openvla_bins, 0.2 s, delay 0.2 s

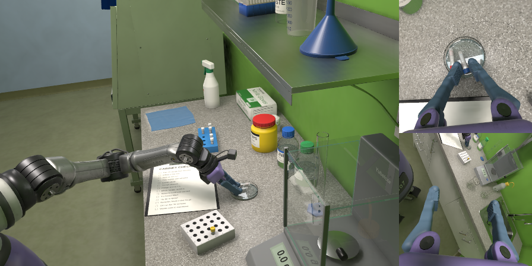R -372 223 543, 65 15 75, 76 -18 -62, 100. L 114 173 1207, 68 60 42, 15 45 -88, 13. Camera 747, -9 -88 -47

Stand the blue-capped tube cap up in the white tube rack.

128 128 128 128 128 128 255 128 129 128 128 128 128 26
